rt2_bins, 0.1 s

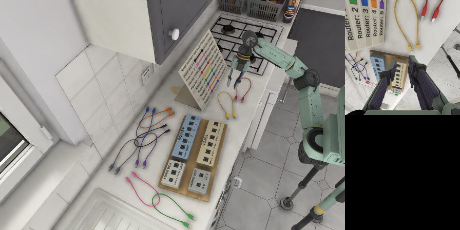R 662 -246 204, 15 35 -93, -98 -10 -19, 27. Base. Camera 587 754 1197, 25 -56 -79, -94 -33 -6

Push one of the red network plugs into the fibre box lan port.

0 125 111 111 124 133 128 199 128 128 128
